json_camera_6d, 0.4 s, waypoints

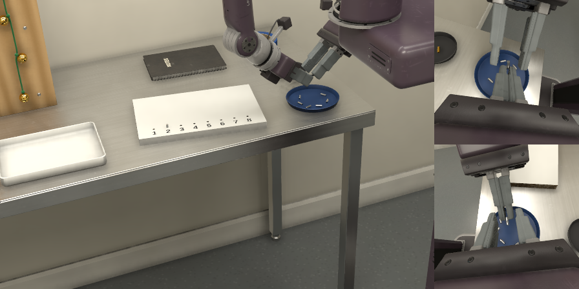R 232 -182 1729, -64 77 5, -46 -44 77, 34. L 212 -160 1729, 71 32 62, 47 44 -77, 4. Camera 855, -6 -85 -52
{"right": {"position": [0.232, -0.182, 1.729], "rotation": [-0.614, -0.466, -0.637, -0.463, -0.441, 0.769], "gripper": 0.034}, "left": {"position": [0.212, -0.160, 1.729], "rotation": [0.522, -0.837, -0.166, 0.466, 0.442, -0.766], "gripper": 0.004}}

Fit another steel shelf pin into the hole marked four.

{"right": {"position": [0.242, -0.179, 1.731], "rotation": [-0.613, -0.467, -0.638, -0.463, -0.442, 0.768], "gripper": 0.034}, "left": {"position": [0.195, -0.156, 1.721], "rotation": [0.541, -0.827, -0.156, 0.467, 0.449, -0.762], "gripper": 0.005}}
